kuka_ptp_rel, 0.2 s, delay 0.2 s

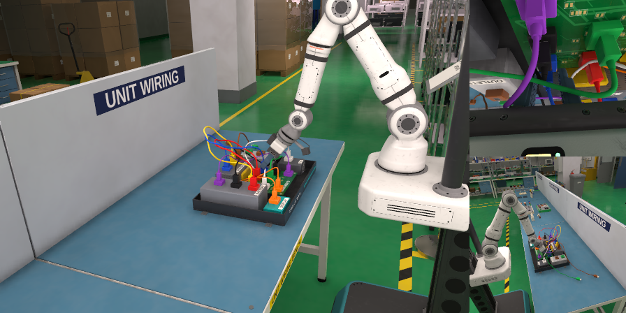R joints -6 27 140 9 -23 -4, 520 38 68, 58 0 -82, -1 100 0, 29. Torso joints 495. Base. Camera 64 1320 636, 38 -85 -37, -92 -40 -4

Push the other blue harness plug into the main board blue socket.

PTP_REL {A1 2.89, A2 -7.07, A3 1.39, A4 -8.08, A5 3.21, A6 -4.30}
GRIP(29.9)
